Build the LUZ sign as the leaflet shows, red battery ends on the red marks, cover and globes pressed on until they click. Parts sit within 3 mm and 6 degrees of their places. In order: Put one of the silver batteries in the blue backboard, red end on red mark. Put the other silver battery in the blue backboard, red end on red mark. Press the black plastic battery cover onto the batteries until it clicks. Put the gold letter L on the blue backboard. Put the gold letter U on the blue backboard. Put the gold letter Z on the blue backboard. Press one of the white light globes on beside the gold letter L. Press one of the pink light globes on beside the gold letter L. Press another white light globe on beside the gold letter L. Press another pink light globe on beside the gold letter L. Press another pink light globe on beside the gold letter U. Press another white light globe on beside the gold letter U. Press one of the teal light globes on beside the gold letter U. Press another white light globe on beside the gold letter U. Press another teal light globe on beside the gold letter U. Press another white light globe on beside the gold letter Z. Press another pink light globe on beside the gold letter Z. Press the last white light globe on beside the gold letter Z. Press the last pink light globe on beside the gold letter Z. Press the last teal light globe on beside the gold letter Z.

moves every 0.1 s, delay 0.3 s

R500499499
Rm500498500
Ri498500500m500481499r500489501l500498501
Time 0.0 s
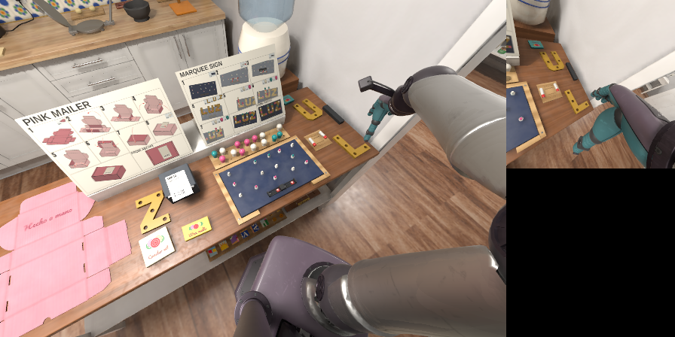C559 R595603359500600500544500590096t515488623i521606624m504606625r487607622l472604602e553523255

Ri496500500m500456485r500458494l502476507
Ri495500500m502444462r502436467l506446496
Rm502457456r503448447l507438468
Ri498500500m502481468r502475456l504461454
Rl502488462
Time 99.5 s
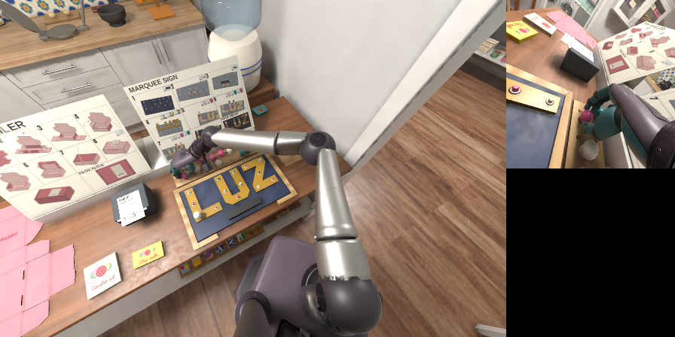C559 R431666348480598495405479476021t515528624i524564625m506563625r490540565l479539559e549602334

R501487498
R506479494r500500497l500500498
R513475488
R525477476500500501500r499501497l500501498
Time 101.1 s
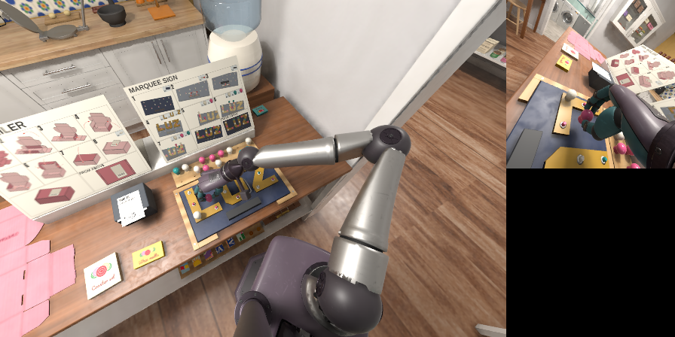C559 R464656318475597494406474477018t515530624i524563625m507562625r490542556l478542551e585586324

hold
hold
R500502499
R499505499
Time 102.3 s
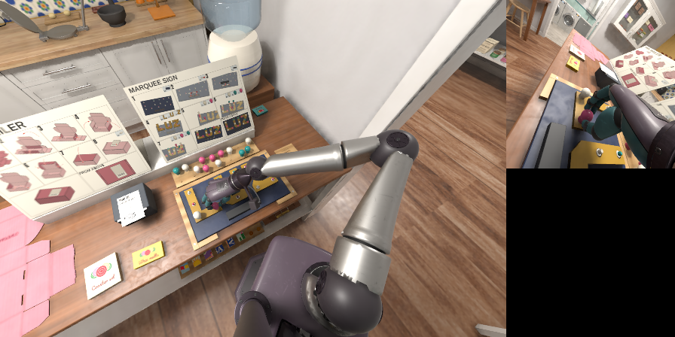C559 R468662314474596493407473476018t515530624i524563625m507562625r490542556l478542551e589588323

R500507499
R500501498
R500499498
R500497498
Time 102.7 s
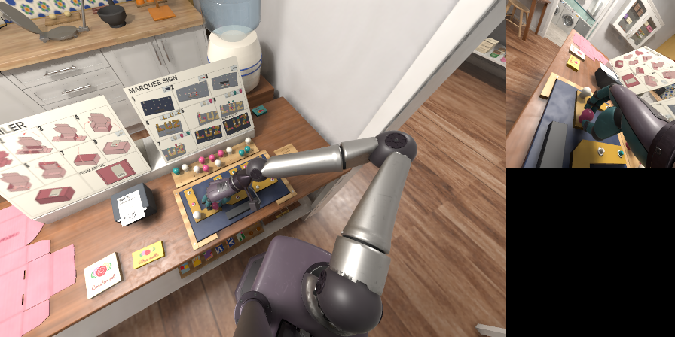C559 R468663314473596494407472476018t515531623i524564625m507563625r490542556l478542551e589590323

hold
hold
hold
R500497499
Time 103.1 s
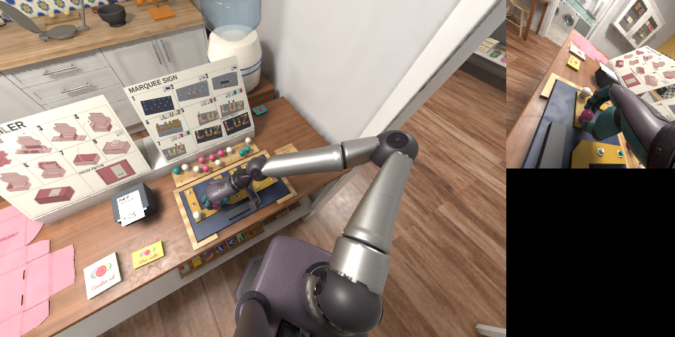C559 R468662314474596493407473476018t515530623i524564625m507562625r490542556l478542551e589589323

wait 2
Rt502519494i498491497m499491496r500501500
R501499499t500507498i499497499m500497499
Rt500499500i500501500m500501500r500499500
Rt500497500i500503500m500504500r500499500
Rt500496500i500505500m500505500
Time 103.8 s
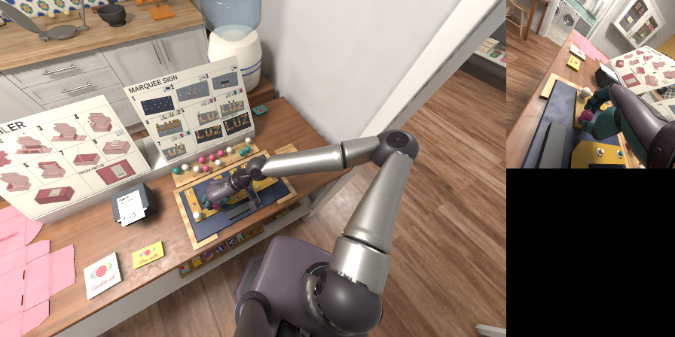C559 R468662314474596493407473476018t515529624i524563625m506562625r490542556l478542551e589588323

R500498500t500495500i500507500m500508500r500499504l500498504
R500490505t500497500i500504500m500505500l500499503
R499482514501499499500r500499508l501498506
R499480531501496499500l500500503
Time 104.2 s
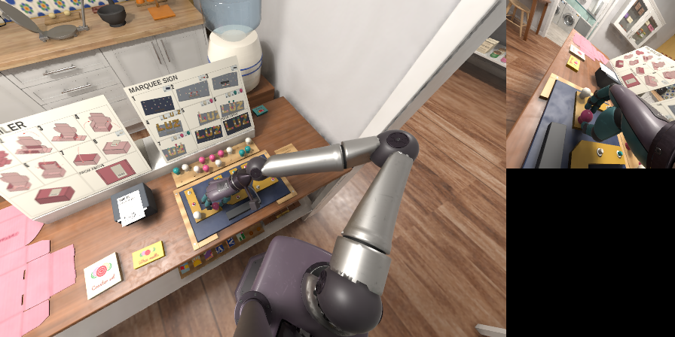C559 R468662314474596493407473476026t515525624i524567625m506566625r490542556l478542551e589588323

R498484546501494498500l500500503
R497491557500491498500r500500502l500500502
R496496561500490498500e482535515
R496498562500490498500
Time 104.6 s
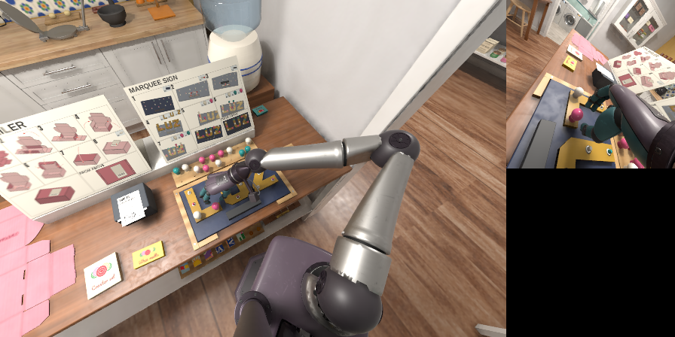C559 R468657320475597494407474474032t515523624i524570625m506570625r490540564l478540557e590588323

R496499563501490498500l500500501
R497499563501490498500
R497500561501490498500
R497501554501492498500l501499501
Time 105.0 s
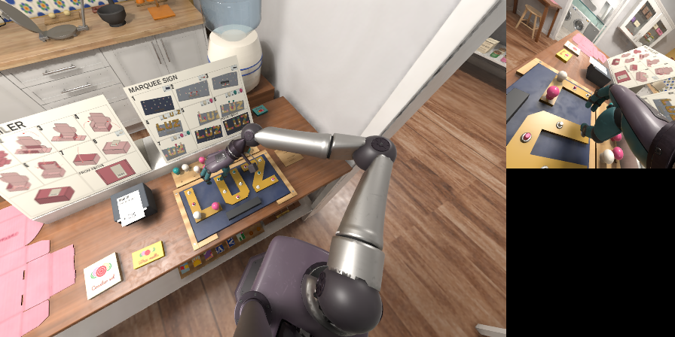C559 R467655340478597491410476464032t515523624i524570625m506570625r490540565l478540558e585599327

R497502543501494499500
R499502527
R500501513
hold
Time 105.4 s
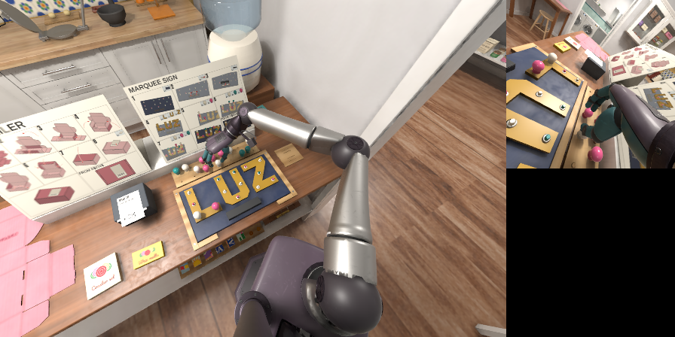C559 R466656360481598489414478455032t515523624i524570625m506570625r490540565l479539559e572604331

hold
hold
R500510499501500499500
R500521499
R500528499e498518501
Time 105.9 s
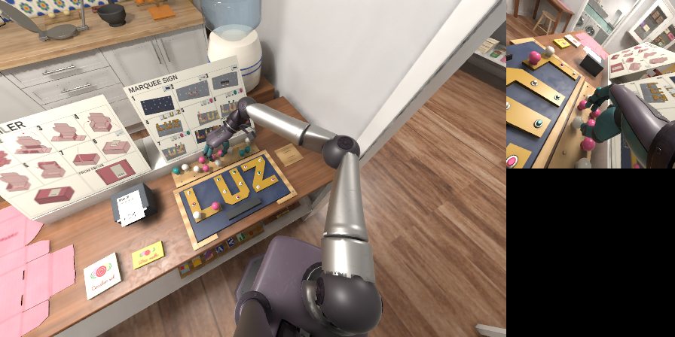C559 R466656365481598489414479453032t515523624i524570625m506570625r491540566l479539560e567605333

R500526499
R500517499
hold
hold
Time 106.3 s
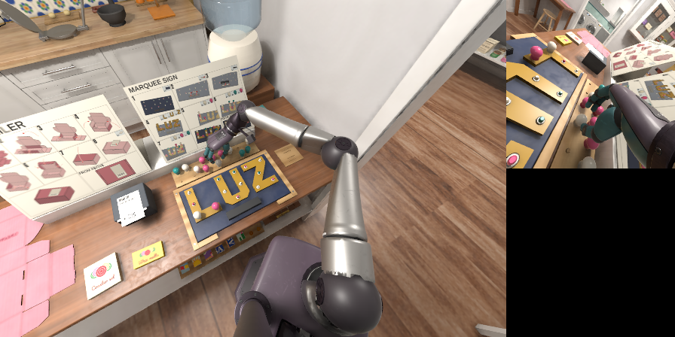C559 R466661365482598490414480453032t515523624i524570625m506570625r491540566l479539560e566607333

hold
hold
R501499498t500504500i500496500m500495500
R502499498
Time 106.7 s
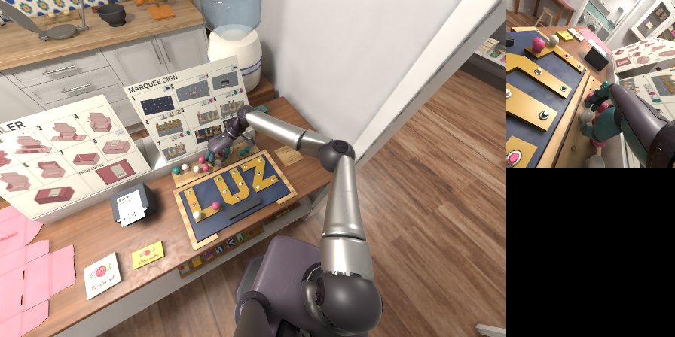C559 R465666365482598490414480453032t515523624i524570625m506570625r491540566l479539560e566610333

Ri500496500m500495500
Rt500503500i500496500m500495500
Ri500496500m500495500
Rt500500501i500496500m500499500
R501494499i499500500m500499499
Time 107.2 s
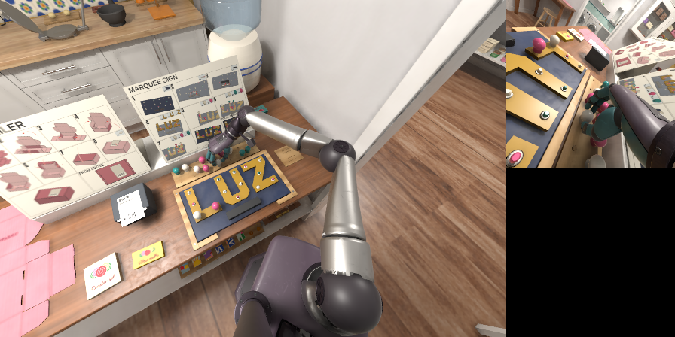C559 R466666365482598490414480453024t515527624i524566625m506565625r491540566l479539560e566610333

R500488498t501510498i499496499m500495498r500500499l500500499
R496480491t502520494i499492497m500490496r500500497l500500497
R489475482500500501500
R479478468t501519494i499490497m499489496r500500497l501500497
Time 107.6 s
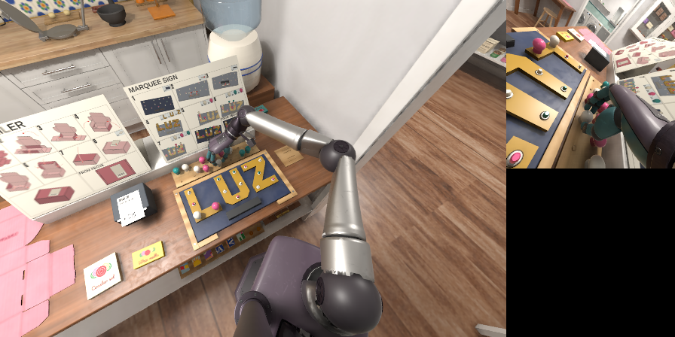C559 R466665365482598490414480453023t515526625i524564625m506564625r491540566l479539560e566610333

R470484457499500502500r500500497l501501497
R464490448499500502500e494496501
R462494445498500503500r499500497l500500498e492497501
R462495443m500490496r499500497l500500498e487497502
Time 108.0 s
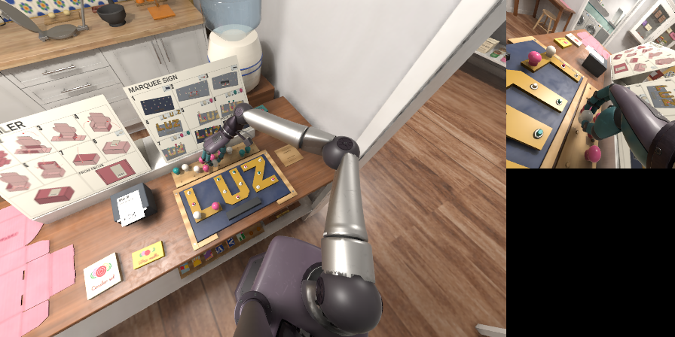C559 R462658359482598490414479453019t516529624i524563625m506563625r491540562l479539556e567606333

R463497445499500503500
R467500451499500503500
R473503460r500501498l500501498
R484504475
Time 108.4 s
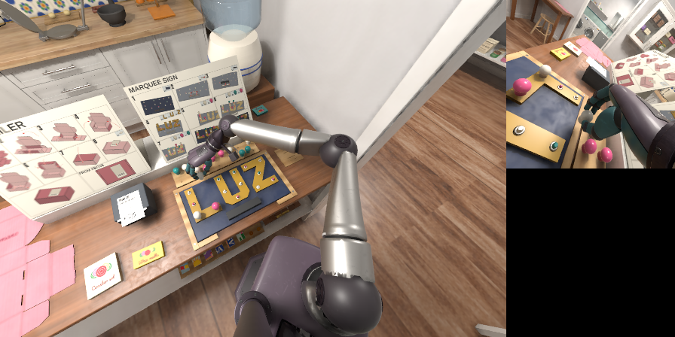C559 R449657342480597488415477453019t516529624i524563625m506562625r490540559l479540553e564604333

hold
Rr500502499l500501499
hold
hold
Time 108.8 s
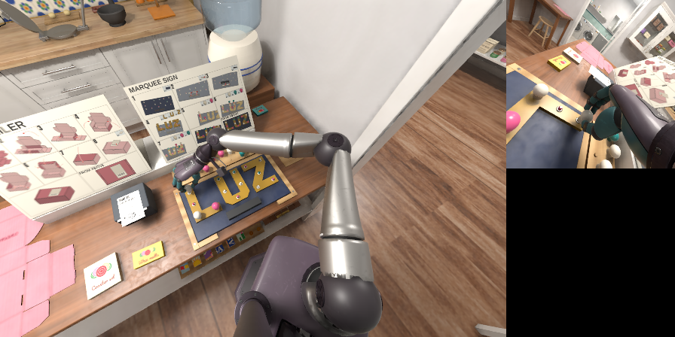C559 R441658330477597488415474453019t516529624i524563625m506562625r490541557l478541551e560603334

R500501499
R499504499
R497506499
R496507499
R498507499
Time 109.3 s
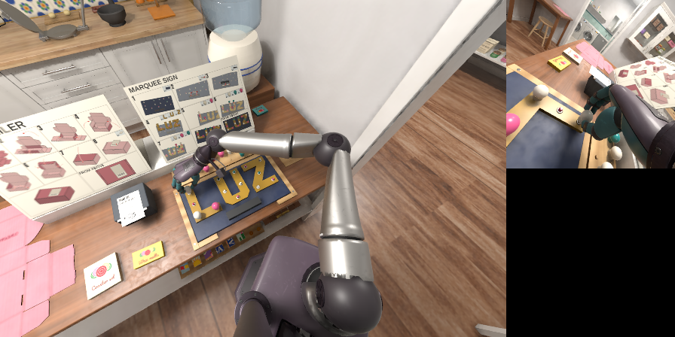C559 R441658329477597488415474453019t516529624i524563625m506562625r490542556l478542551e560603334

R500508499
R501512499
R501515499
R501514499t501519494i498490497r500501500
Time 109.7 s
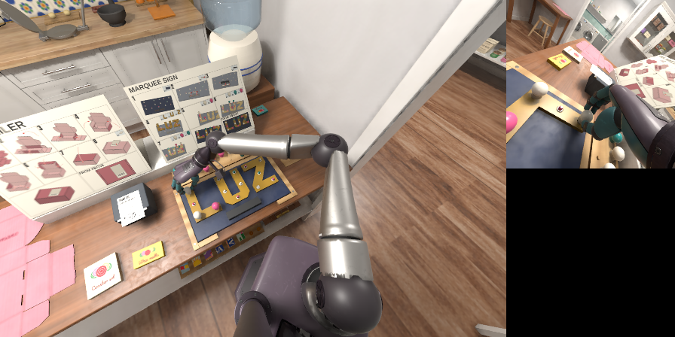C559 R440660329477597488415474453019t516529624i524563625m506562625r490542556l478542551e558604334

R501512499t501521493i498488496m499488495
R501506499t502524492i497487496m499486495
R501501499t502525491i497486496m499486494
R501498499
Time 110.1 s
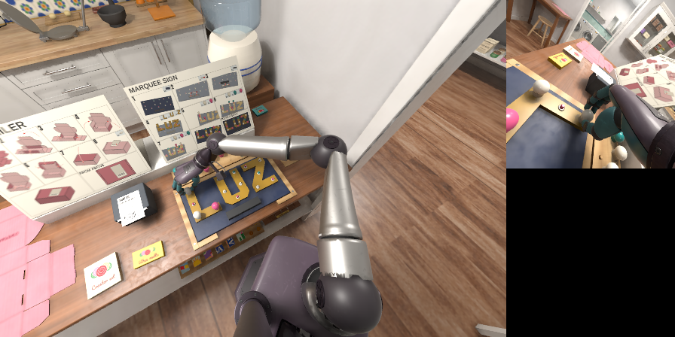C559 R439662330476596487416473454018t516530624i524563625m506563625r490543556l478542551e558606334

R500496499
hold
hold
R501497499
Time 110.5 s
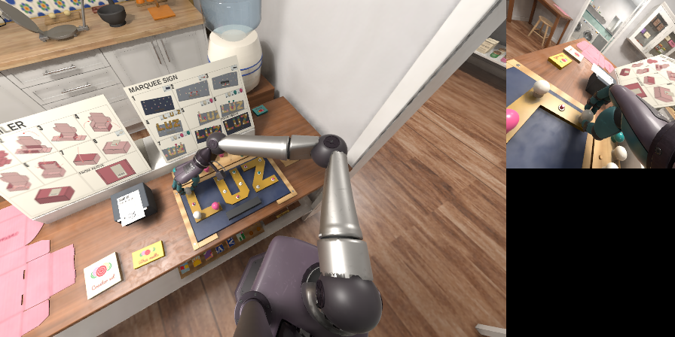C559 R440661329477596487416474453018t515530624i523563626m505562625r490543556l478542551e558605334

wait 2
R501498499t501514496i499493498m500493498
R501499500t501500500i500499500m500499500
Rt500498500i500502500m500502500
Rt500496500i500504500m500504500
Rt500494499i500507499m500507499r500499502l500499501
R501498499t500495500i500507499m500507499r500497503l501497503
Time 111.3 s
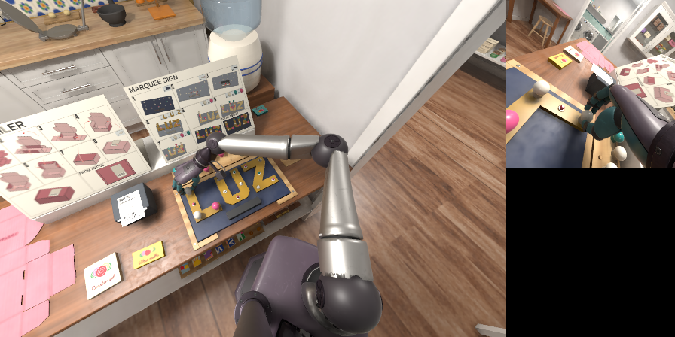C559 R440661329477597487416474453019t515528624i523563626m505562626r490543556l478542551e559605334

R504490504500501500500t500498500i500504500m501504500r500498506l501498505
R508482512499504501500i500501500r500499504
R517479526499509502500i500499500l500500503e522497497
R525482539498514504500i500499500r500500502l500501503
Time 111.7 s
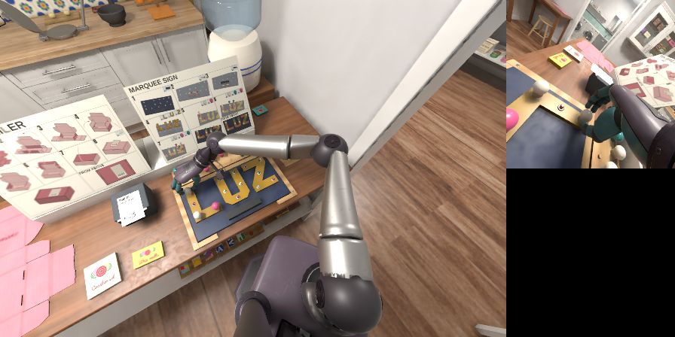C559 R440661330477597488415474453032t516523624i524570625m505569625r490542558l478540552e559605334

R531487548498518505500
R533491551498520506500r500500502l500500502
R533493551499521506500r500500502
R532495551499521506500l500500501
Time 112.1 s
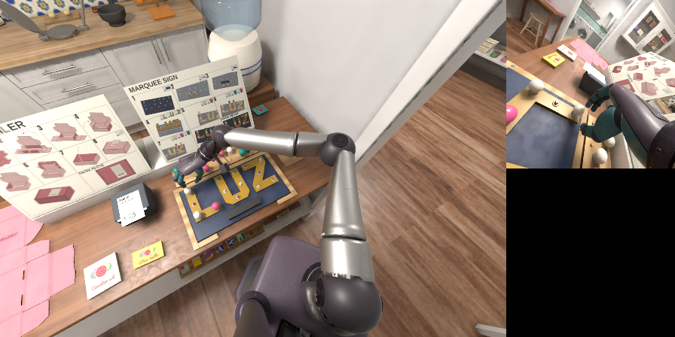C559 R444655337474596488413472460033t516523624i524571625m506570625r490541562l479539556e564603333

R533497552499520506500r500500502l501500501
R532500551500519506500
R527507542500516505500
R521513531500512503500e514517496
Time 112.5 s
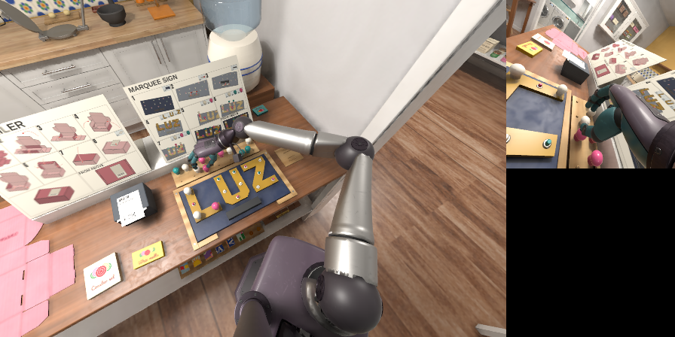C559 R454653354466594493408465482033t516523624i524570625m506570625r490541564l478539559e576604330

R512512517e507515498
R506507508e503509499
hold
hold
